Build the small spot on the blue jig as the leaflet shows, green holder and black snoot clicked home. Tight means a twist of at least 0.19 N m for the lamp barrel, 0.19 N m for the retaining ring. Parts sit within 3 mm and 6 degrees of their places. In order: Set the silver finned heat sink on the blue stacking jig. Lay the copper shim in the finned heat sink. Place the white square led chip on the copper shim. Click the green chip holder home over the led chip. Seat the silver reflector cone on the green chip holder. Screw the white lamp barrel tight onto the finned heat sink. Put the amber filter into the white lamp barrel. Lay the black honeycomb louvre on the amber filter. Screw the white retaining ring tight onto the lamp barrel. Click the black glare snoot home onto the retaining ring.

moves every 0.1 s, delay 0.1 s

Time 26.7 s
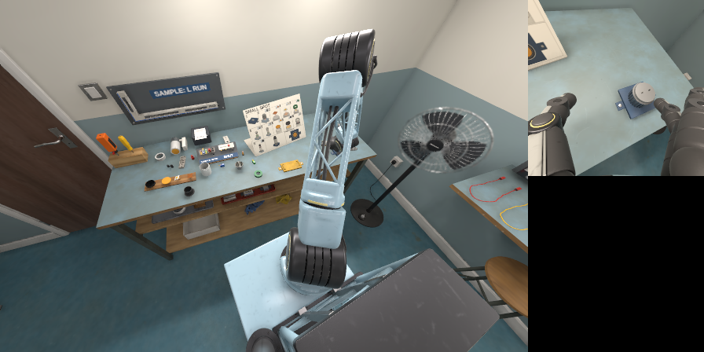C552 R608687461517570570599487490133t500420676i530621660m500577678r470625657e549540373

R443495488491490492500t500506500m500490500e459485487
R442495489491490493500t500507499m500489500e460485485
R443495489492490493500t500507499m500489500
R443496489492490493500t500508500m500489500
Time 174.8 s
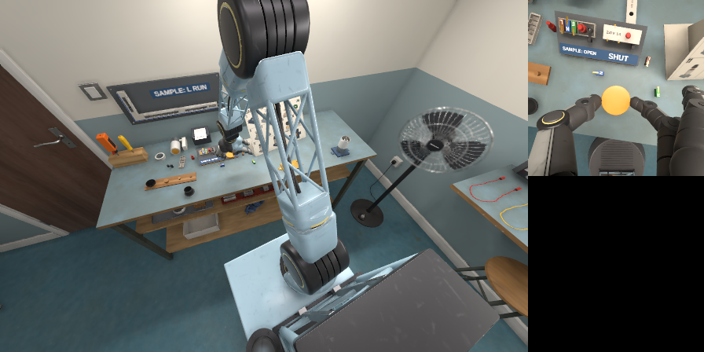C552 R458674427485593534592500540047t500463676i530613667m500534678r470612667e501519340

R555495513500505499500
R556496512500505499500
R555496512500506500500
R555496512500506500500
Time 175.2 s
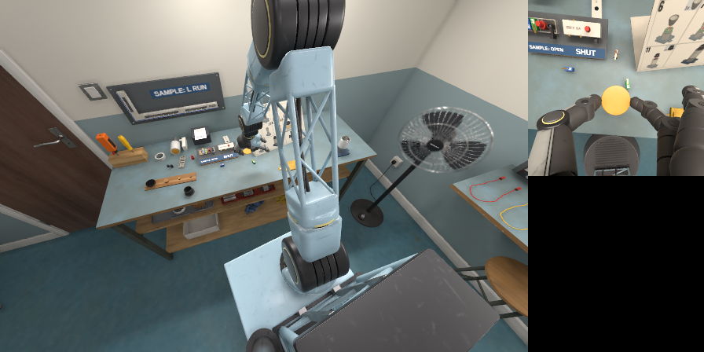C552 R482672432488593535594500534047t500463676i530613667m500534678r470612667e513516341

R555496512500505499500
R555497512500505499500
R551498512500505499500
R533499507
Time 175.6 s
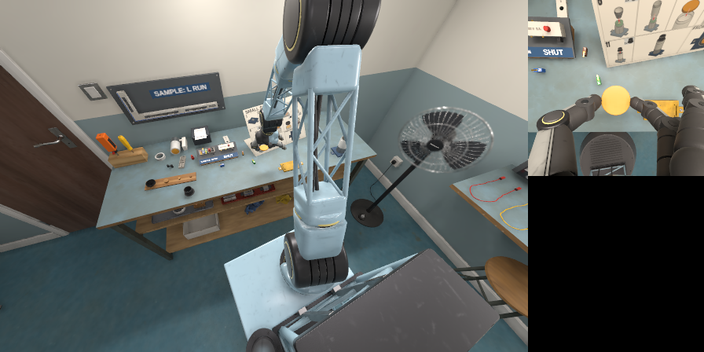C552 R505671437491593536597499526047t500463676i530613667m500534678r470612667e525515342

R512499503
hold
hold
hold
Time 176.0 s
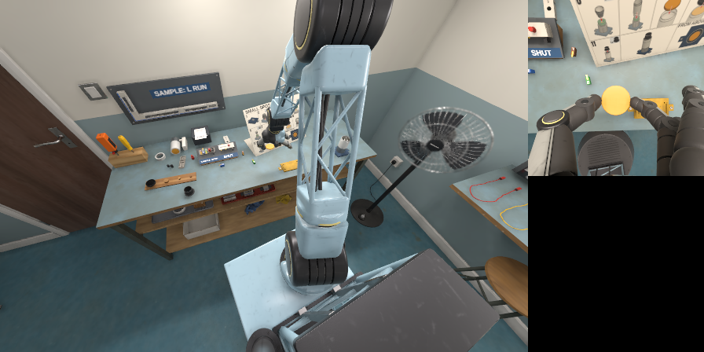C552 R510670439492593536597499525047t500463676i530613667m500534678r470612667e530515343

hold
R522499505500502500500e518500503
R545498510500504500500e530501504
R559498513500505500500e534502503
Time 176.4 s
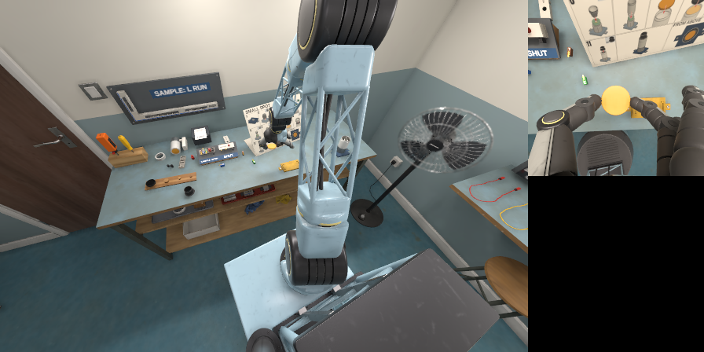C552 R516670440493593536597498523047t500463676i530613667m500534678r470612667e532515343

R557498512500505501500e531503502
R554498512500505500500e529504502
R555498512501505500500
R556498513501506499500
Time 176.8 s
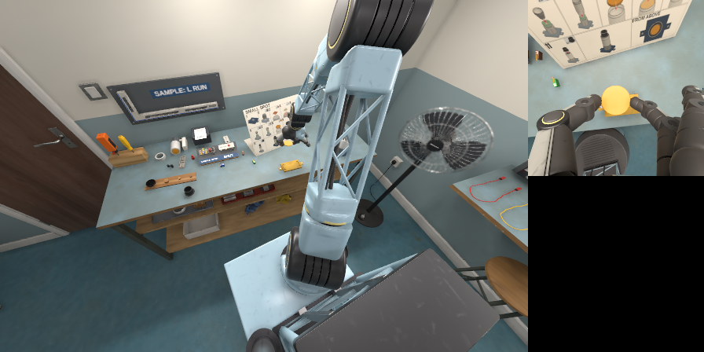C552 R540669445495593537599499516047t500463676i530613667m500534678r470612667e545516345

R555499512501506499500
R555499512501506499500
R556500512501506500500
R556499512501506500500
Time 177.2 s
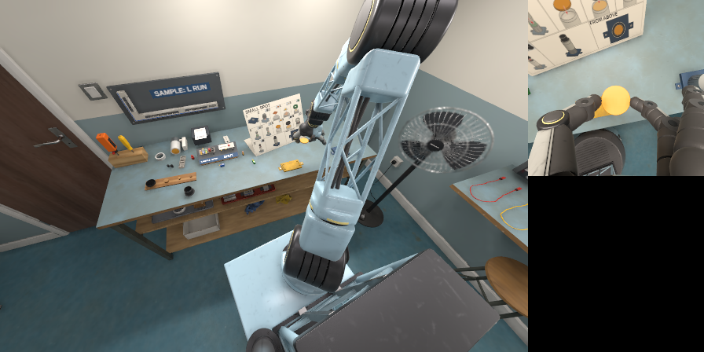C552 R563669451499592538600498507047t500463676i530613667m500534678r470612667e556519346

R555500512501506500500
R554500512501507499500e525510505
R555501512501507499500e524511506
R555502512502507499500
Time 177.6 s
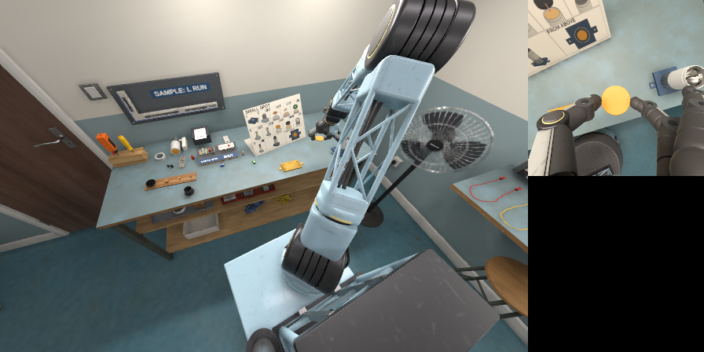C552 R587669456503592539600498498047t500463676i530613667m500534678r470612667e567523348

R554503512502508500500
R554504512502509500500
R554505512502510499500
R552510511503512499500
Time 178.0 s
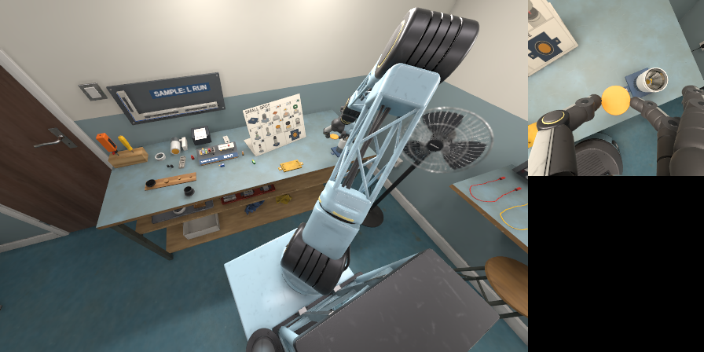C552 R610671461507591540599499486047t500463676i530613667m500534678r470612667e576529351

R549513511504514499500
R538514508504513500500
R523512506503510500500
R511507502502506499500
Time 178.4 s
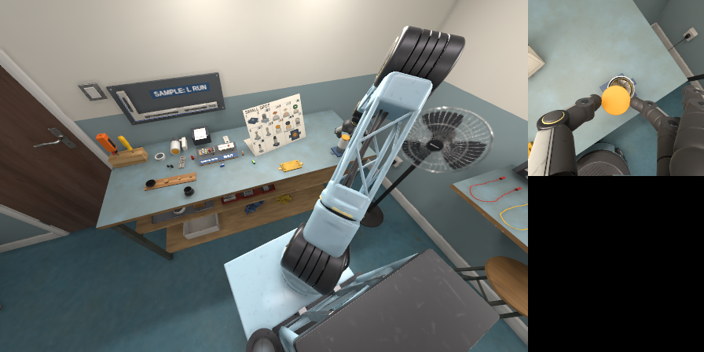C552 R628676465514590542595500468047t500463676i530613667m500534678r470612667e581536357

hold
hold
hold
hold
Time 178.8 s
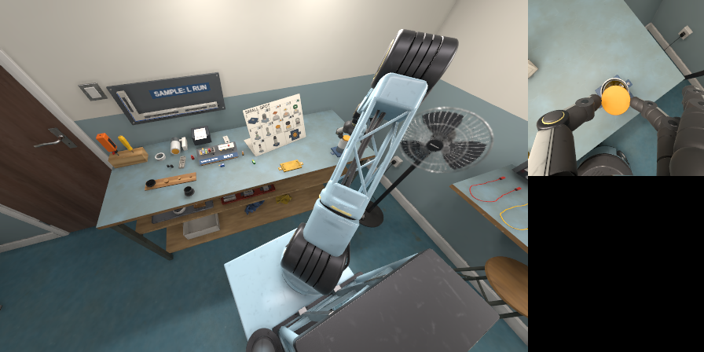C552 R630677466516589543594500465047t500463676i530613667m500534678r470612667e581538359

hold
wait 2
R501503506m500493498
R503505512t500505499i500496502m500490497r500496503
R502506510t500506499i500494504r500492505
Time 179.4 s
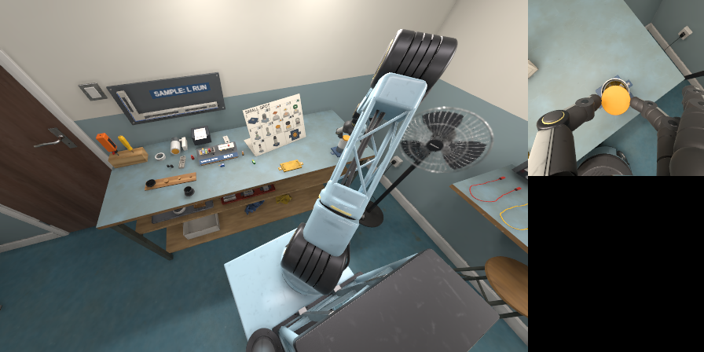C552 R630678467516589543594499465047t500463676i530613667m500534678r470612667e581538360

R501504505i500492505r500492505
R500503500i500492505m500491498r500493504
R500503500i500493504r500493504
Ri500494503r500494503
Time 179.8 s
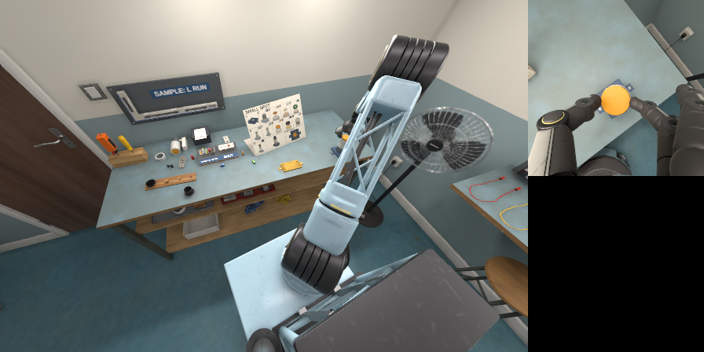C552 R631680470516589543594499465046t500463676i530604672m500533677r470604672e581541363

hold
Ri500496502r500496501
Ri500496502r500496501
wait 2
R501500500
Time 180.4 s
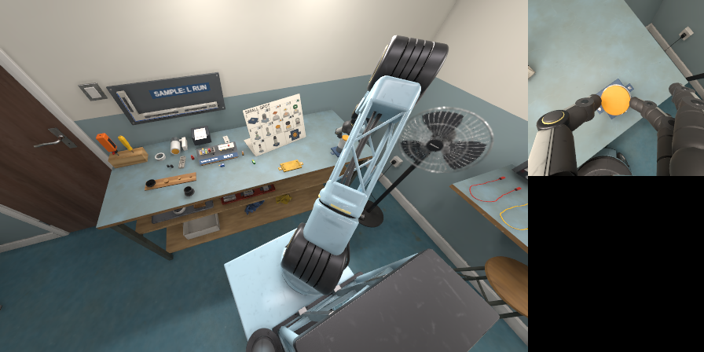C552 R631680470517589543594499465046t500463676i530596676m500533677r470595676e581541363

hold
R501500500
R501500500t500505500i500499500m500493499
R500501500t500502500m500498500
R500501500t500499500i500501500m500501500
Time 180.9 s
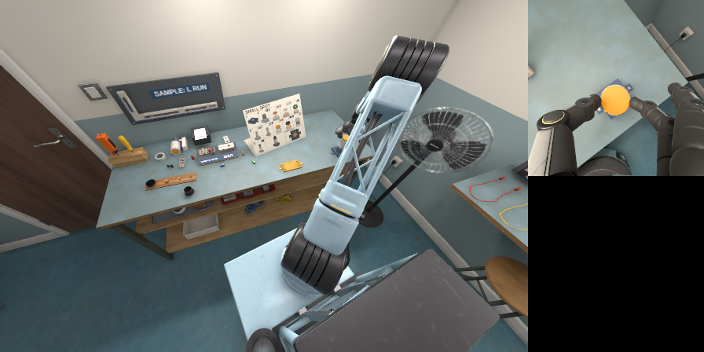C552 R632680469516589543594499465047t500463676i530595676m500533678r470594676e582541363

R500501500i500501500
Rt500499500
Rt500499500m500501500
Rt500497500i500502499m500504500r500502499
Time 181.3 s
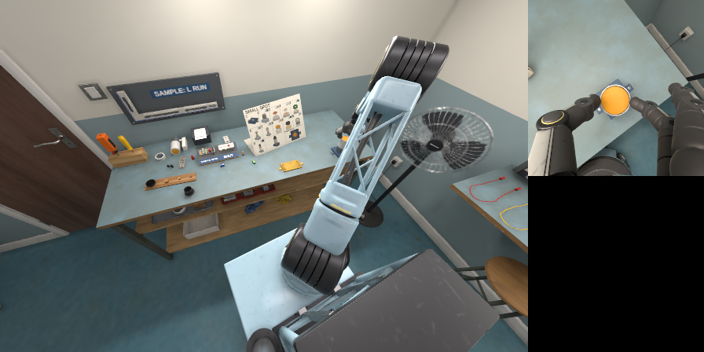C552 R631681470516589543594499465049t500461676i530596676m500534678r470594676e582541363

Rt500499500m500502500
Rt500496500m500504500
Rt500496500i500514492m500504500r500513493
Rt500497500i500517490r500516491
Ri500516490r500520488
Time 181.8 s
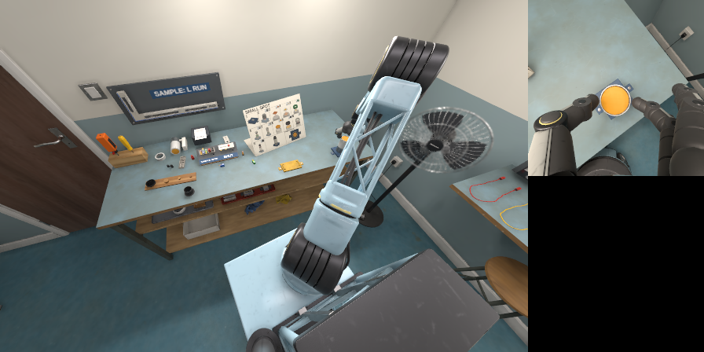C552 R631681470516589543594499465058t500458676i530605672m500539678r470603672e582541363

Ri500514490
Ri500511491r500510493
Rr500507494
Rr500505495
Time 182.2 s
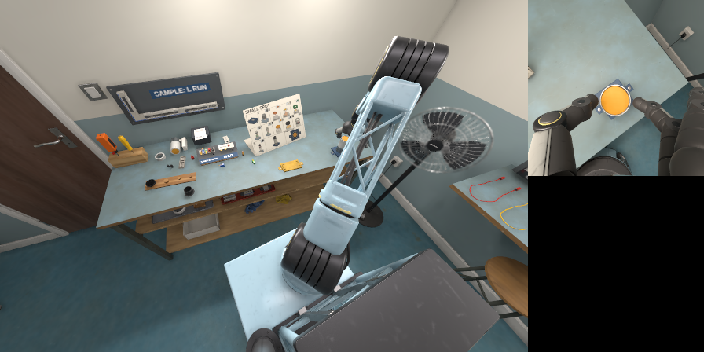C552 R631681470516589543594499465060t500457676i530622660m500540678r470620661e582541363

Ri500502498
Rr500502499
Rt500499500m500502501
R500497499t500497500m500503501
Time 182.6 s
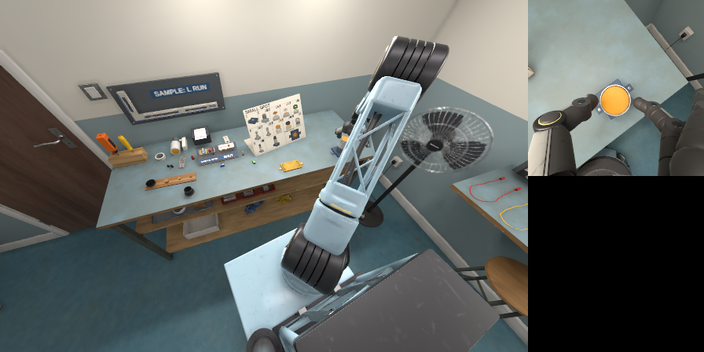C552 R631681470516589543594499465060t500457676i530624657m500540678r470625656e582541363

R499493498
R493488495
R486485492500499500500
R472486489499496500500e489483487
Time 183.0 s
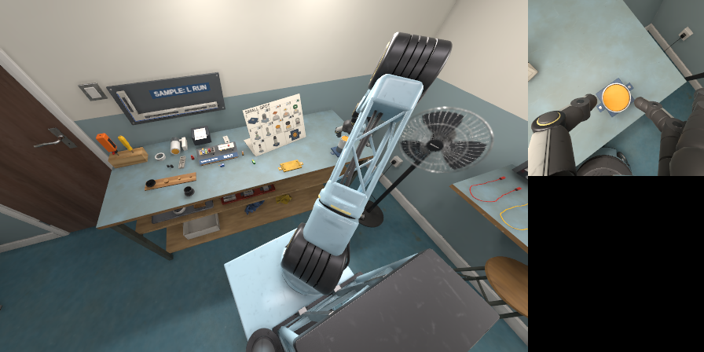C552 R629677468516589543594499465064t500455676i530624657m500543678r470625657e581539361

R458489487498494500500e484481487
R448494487498493500500
R444498487498493501500
R444500487498493501500
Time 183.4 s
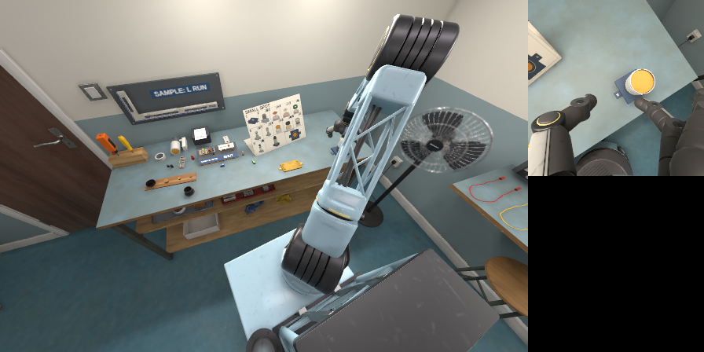C552 R612673463513590542596499473065t500455676i530624657m500543678r470625657e574532356

R445500487498493501500
R444500487498493500500
R444501487498493500500
R444502487498492501500
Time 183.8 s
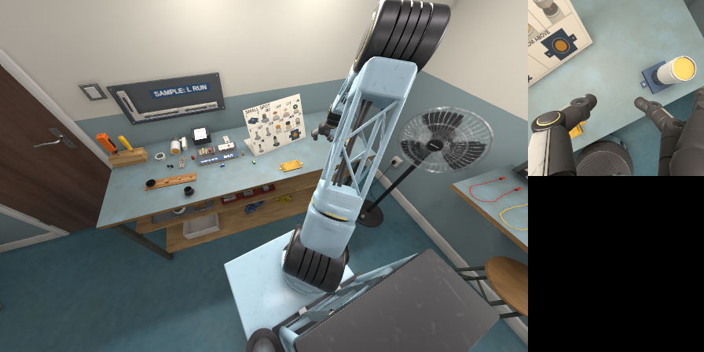C552 R588673457509591541599498483065t500455676i530624657m500543678r470625657e563526353

R445502487498492501500
R446502487498493501500
R444502487499493501500
R444502487499493501500
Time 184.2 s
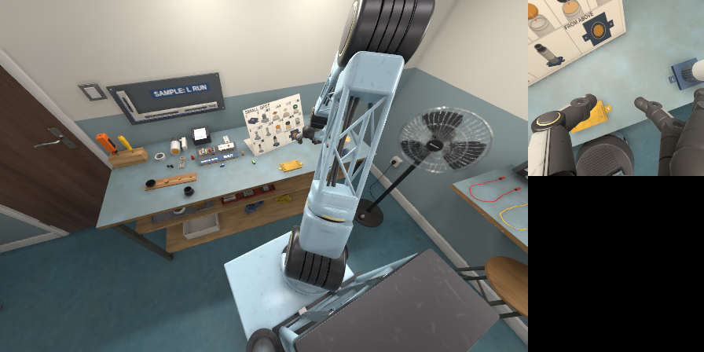C552 R564674452503592540600499494065t500455676i530624657m500543678r470624657e553522351

R445502487499492500500
R444502487499492500500
R444503487499493501500e480496496
R445503487499493501500
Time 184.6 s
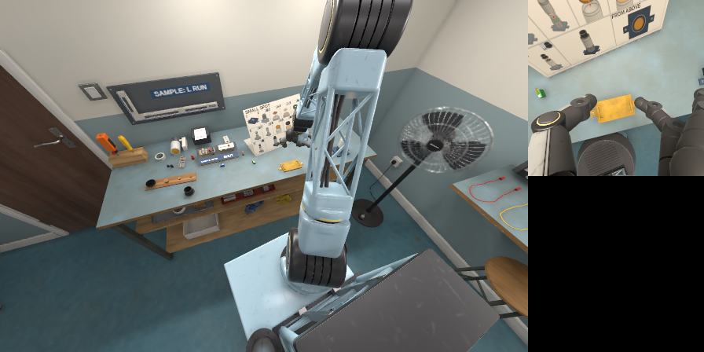C552 R541675446499592539600499505065t500455676i530624657m500543678r470624657e542519349

R445503487499492501500
R444503487499492501500
R444503487499493501500
R445503487500493501500
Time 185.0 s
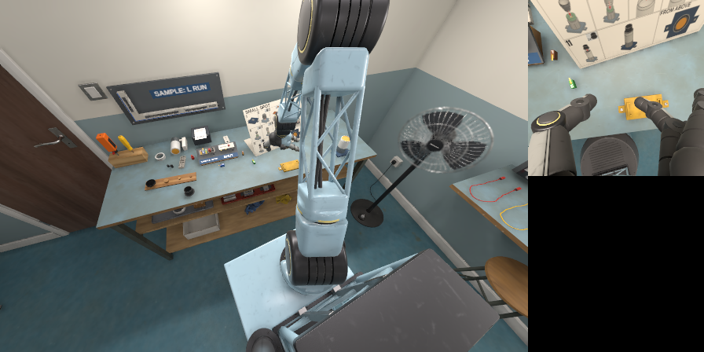C552 R517677440494592538599500516065t500455676i530624657m500543678r470624657e532518348

R445503487500492501500
R444504486500492501500
R444504487500493501500
R444504487500493501500
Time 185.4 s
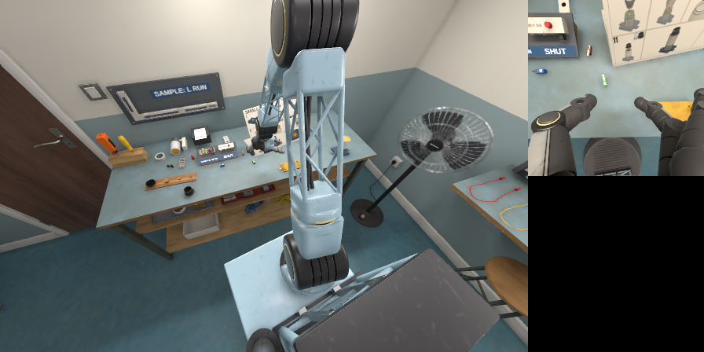C552 R493678434489592537596501526065t500455676i530624657m500543678r470624657e520518346

R447504487500493501500
R464503491500495501500
R485501496
R499500500500499500500
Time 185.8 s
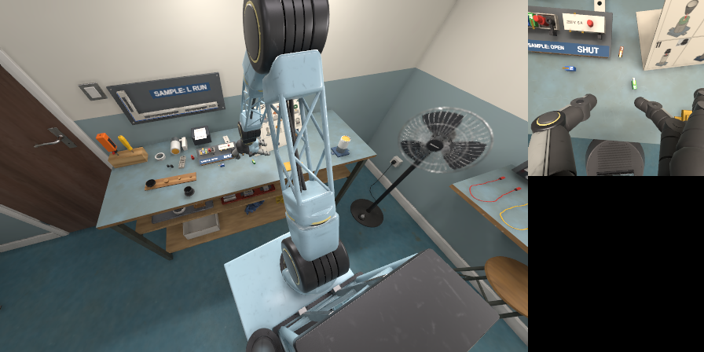C552 R476679430486592536594501534065t500454676i530624657m500543678r470624657e510519345

hold
R500500500
R498500499
R482501495500498501500
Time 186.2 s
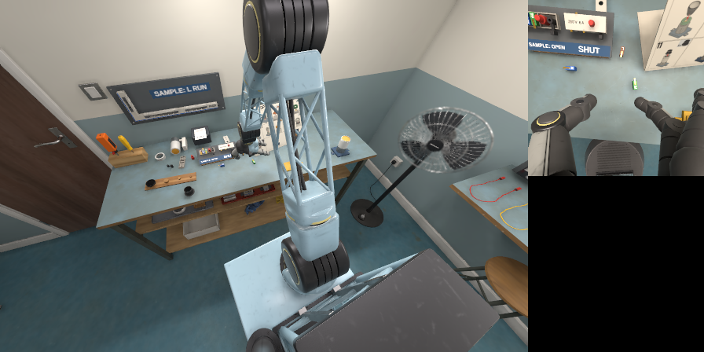C552 R475679430485592536594501535065t500454676i530624657m500543678r470624657e509519345

R460503491500495501500
R446505488500493500500
R443505486501492500500
R445505486501493501500
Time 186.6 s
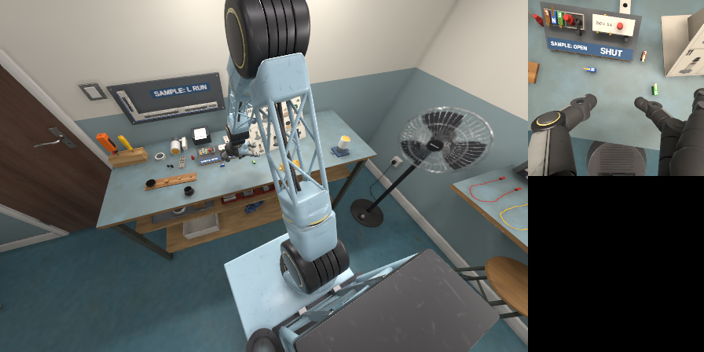C552 R458681426482592535591502541065t500454676i530624657m500543678r470624657e502521344

R446505486501493501500
R445505487501493501500
R444505487501492501500
R445506486501492501500e475511499
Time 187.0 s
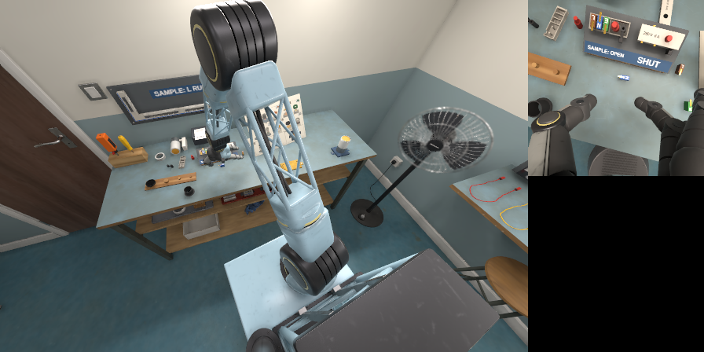C552 R435683420478591534586502551065t500454676i530624657m500543678r470624657e489524342

R445506487501493501500
R445506487501493502500
R444506486502493502500
R445506486502493501500
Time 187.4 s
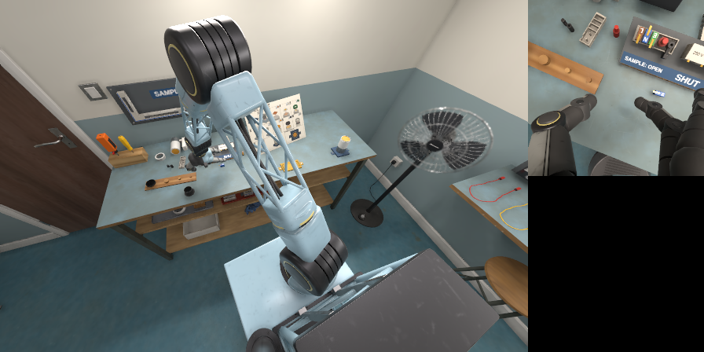C552 R411686415473591532580503560065t500454676i530624657m500543678r470624657e477529341

R445506486502493501500
R446507487501493502500
R447507487501493502500
R446506487502493502500
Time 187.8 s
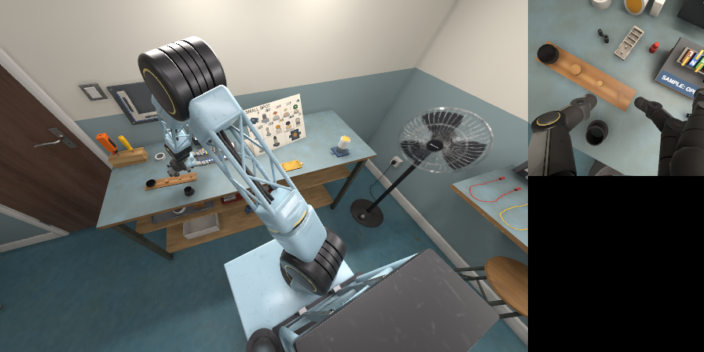C552 R388689409468590531574503568065t500454676i530624657m500543678r470624657e465536337

R444507486502492501500
R445508487502493501500
R446508488502493502500
R447508487503493502500e477524497
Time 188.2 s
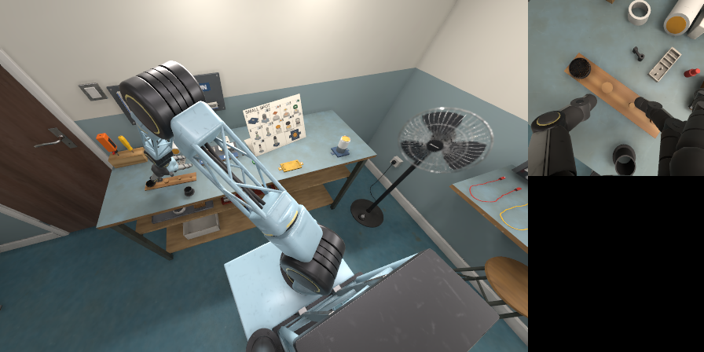C552 R364692403464589530566501575065t500454676i530624657m500543678r470624657e453545334

R448509487503493502500e477525496
R457508489502495502500e480521496
R469505492501496501500
R484502496501498501500
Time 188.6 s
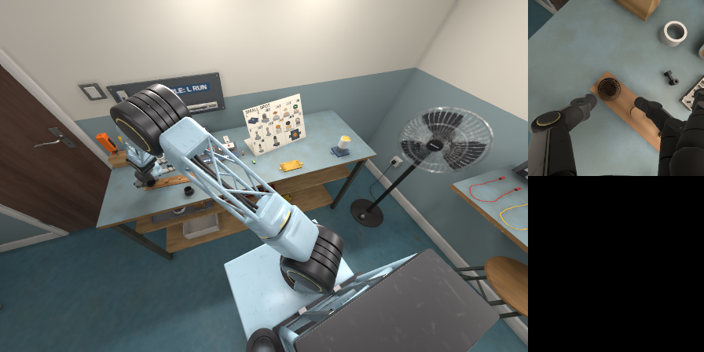C552 R344696399460587529559500581065t500454676i530624657m500543678r470624657e444555333

hold
hold
hold
hold
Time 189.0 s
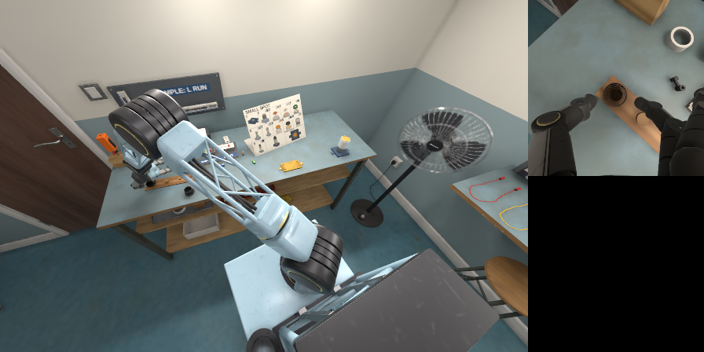C552 R342696398459587529558500581065t500454676i530624657m500543678r470624657e441557332

hold
hold
R498506501
R496513502
R494520504
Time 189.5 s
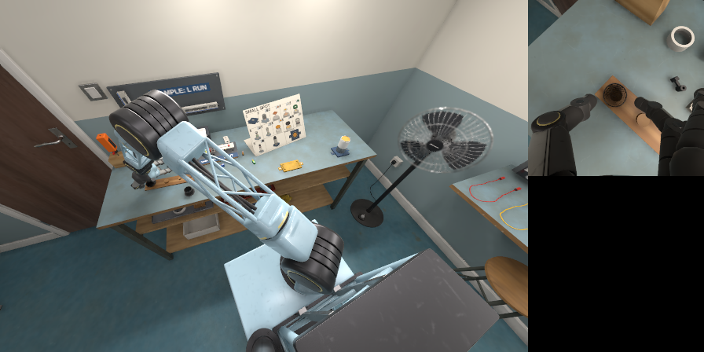C552 R341698398459587529558500581065t500454676i530624657m500543678r470624657e441558333

R493521505
R494516504
R496510502
hold
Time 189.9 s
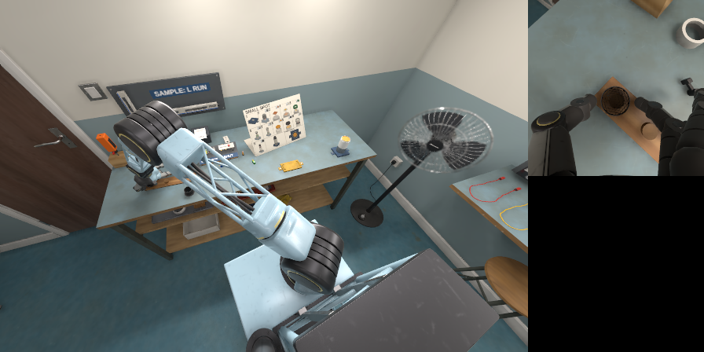C552 R339706400460587529558500581065t500454676i530624657m500543678r470624657e438565334

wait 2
Rt500502500m500498500
Rt500505500m500494500
Rt500509500m500491500
Rt500511500m500489500
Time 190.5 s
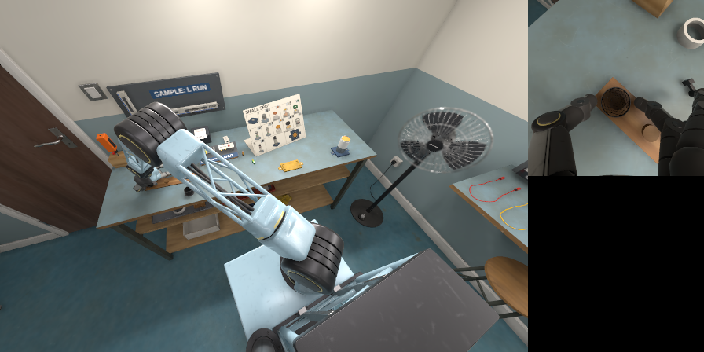C552 R338706400459587529558500581062t500456676i530624657m500541679r470624657e437566335

Rt500511500m500494500
Rt500501500m500499500
Rt500501499i500499501m500493498
Rt500504499i500494505m500488497r500497503
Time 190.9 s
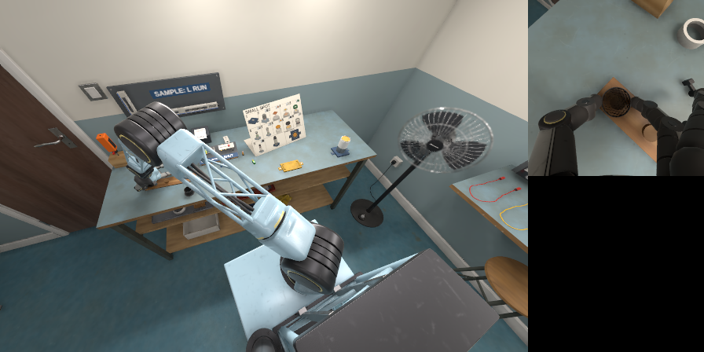C552 R338706400459587529558500581048t500464676i530624657m500536679r470624657e437566335

Rt500507498i500493506m500485496r500492507
Rt500508498i500492506m500487497r500491508
Rt500509498i500492506r500491507
Ri500492506r500492506
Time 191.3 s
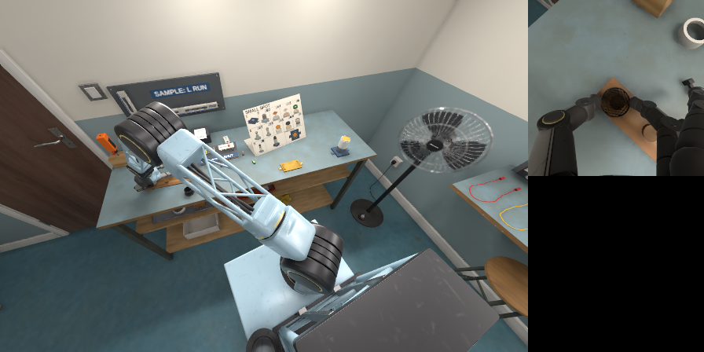C552 R338706400459587529558500581046t500463676i530618663m500533678r470618663e437566335

Ri500492505r500493505
Rt500508498i500492505m500488497r500494504
R500497500t500506499i500492505m500491498
R501493500t500505499i500492505m500492498
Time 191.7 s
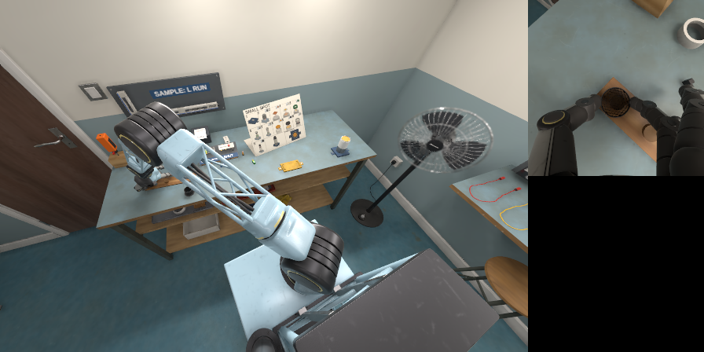C552 R338706400459587529558500581046t500463676i530608669m500533678r470609670e437566335

R505483501499502500500m500493498
R511475503499505499500t500504499i500499500r500500499
R523467506498509499500i500503498m500494499r500502498
R535466507497512498500t500503499i500506497r500501499
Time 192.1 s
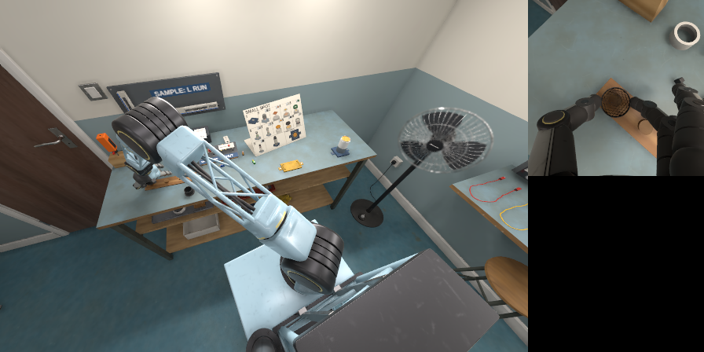C552 R340700400461587530561500579047t500463676i530600674m500534678r470607671e439561333

R545470511497512498500i500506496
R550477512497511498500i500505497m500494499r500501499
R552483513498510498500i500504497r500502498
R554485512498508498500t500503500i500504498m500495499r500503498
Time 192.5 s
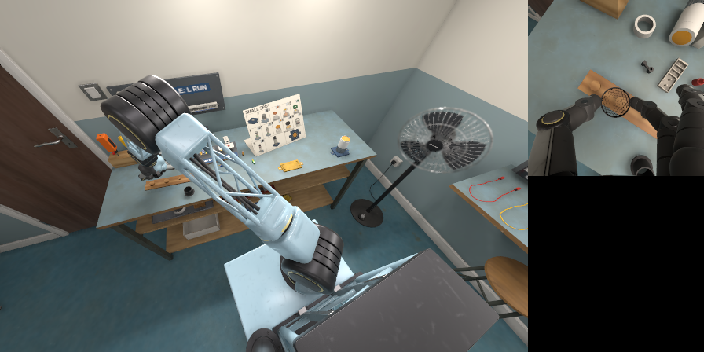C552 R358688404467589532573502568047t500463676i530607670m500534678r470608670e447548328

R555488513499507498500i500503498r500503498
R555489514499507498500
R554491512499507498500i500501499r500502499e527480504
R555491513499507499500e528481506
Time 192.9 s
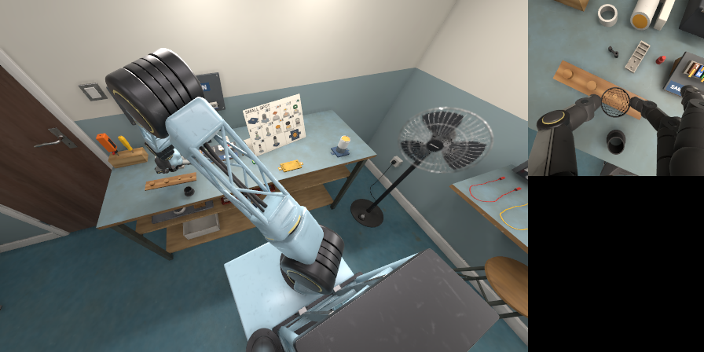C552 R380682409472590534580502560048t500462676i530611667m500534678r470611667e457537328

R556492513499506499500i500501499
R554492512499506499500
R554493512499506499500
R555493513499505499500
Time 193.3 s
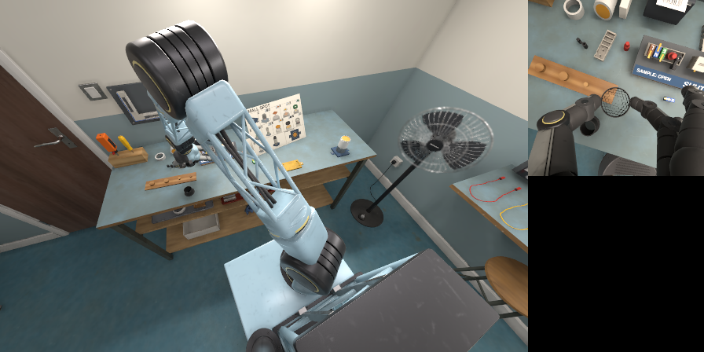C552 R404678415476591535585502552048t500462676i530612667m500534678r470613666e469529330

R555494513499505499500
R555495513499505499500
R555495513500505499500
R555495513500505499500
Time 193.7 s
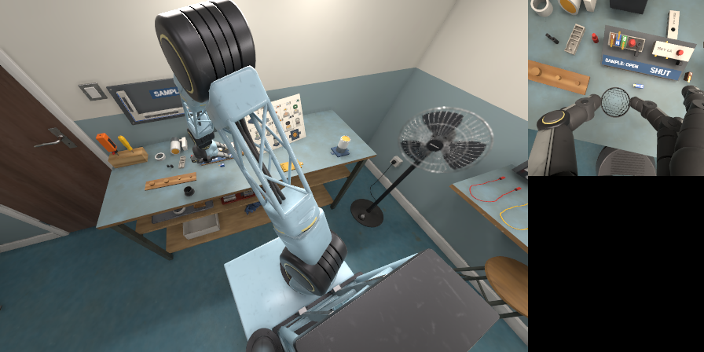C552 R427676420480591536589502545048t500462676i530612666m500534678r470613666e481523333

R555494513499505499500
R555495512499505499500
R555496513500505499500
R555497512500505499500
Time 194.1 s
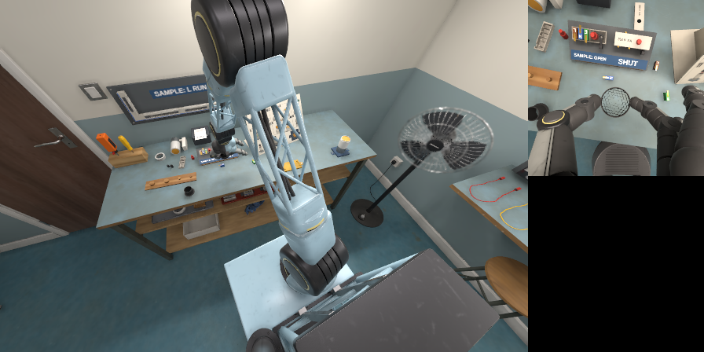C552 R450673425483591537592501539048t500462676i530612666m500534678r470613666e494519336

R555496513500505499500
R555496513500505499500
R555496513500505499500
R555497512500505499500e536496507
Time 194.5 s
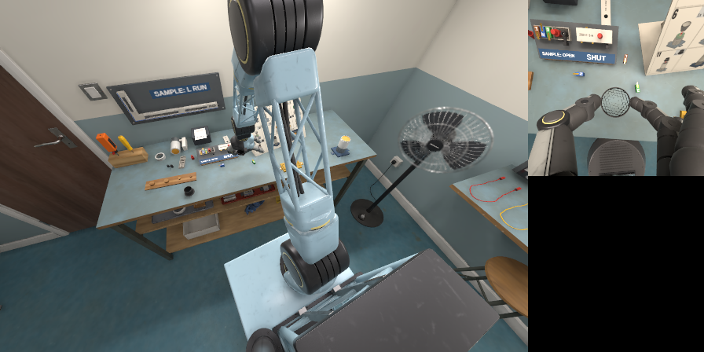C552 R473672431487591538595500532048t500462676i530612666m500534678r470613666e506516338

R555497512500504499500e537497507
R554497513500504500500e533498506
R535498508500503500500
hold
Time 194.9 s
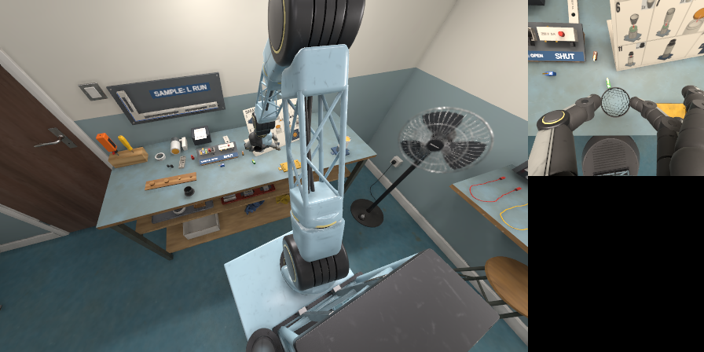C552 R496671436490591539596500526048t500463676i530612666m500534678r470613666e521515341

hold
R499500500
R504500501
R522499505500502500500
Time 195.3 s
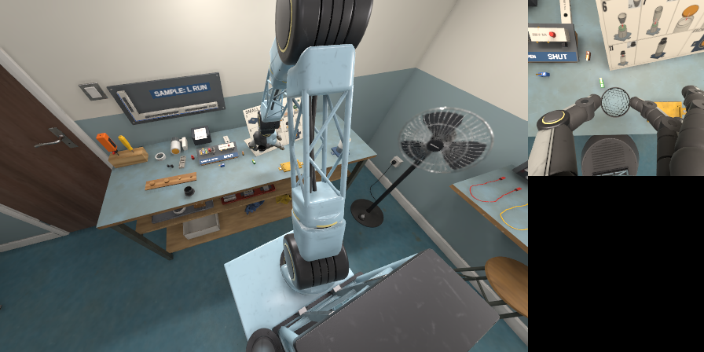C552 R499670437490591539597500525048t500463676i530612666m500534678r470613666e522515341

R543498510500504500500
R556497513500505500500
R556497513500505500500
R555498512500505500500
